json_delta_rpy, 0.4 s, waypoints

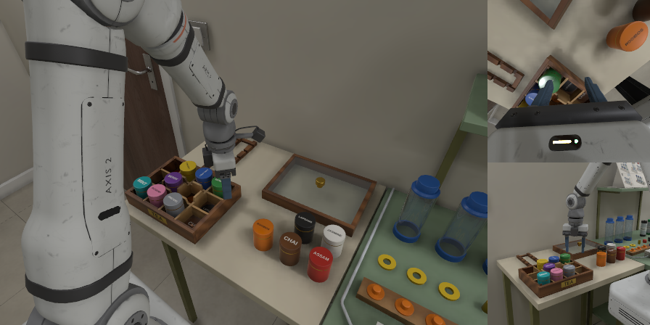R 457 133 99, -1 1 -100, -67 -74 0, 62. Base. Camera 53 -271 627, 60 50 -63, 61 -79 -5

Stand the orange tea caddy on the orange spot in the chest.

{"arm": {"position": {"x": -27.6, "y": -129.3, "z": -4.2}, "rotation": {"roll": -0.3, "pitch": 0.0, "yaw": 0.0}}, "base": {"forward": -0.1, "left": 0.1, "turn_left": 0.0}}
